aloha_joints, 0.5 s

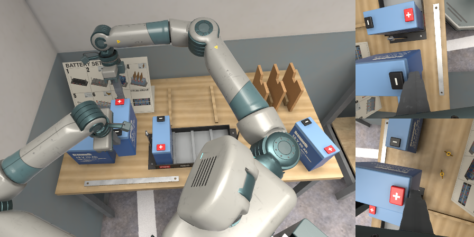R joints 107 20 -101 73 -60 90 -1, 667 -76 302, -19 14 -97, 76 -60 -24, 0. L joints 98 29 -76 124 93 -93 -33, 508 55 306, 19 -14 -97, -76 60 -24, 0. Torso joints 678. Base. Camera 23 132 1072, 44 -33 -84, -67 -74 -6
[1.707, 0.514, -1.333, 2.164, 1.628, -1.629, -0.579, 0.00, 1.872, 0.348, -1.761, 1.268, -1.047, 1.579, -0.012, 0.00, 0.678, 0.000, 0.000, 0.000]

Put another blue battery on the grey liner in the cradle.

[1.857, 0.342, -1.247, 2.158, 1.709, -1.643, -0.375, 0.00, 1.979, 0.523, -1.687, 1.458, -0.926, 1.677, 0.050, 0.00, 0.679, 0.000, 0.000, 0.000]
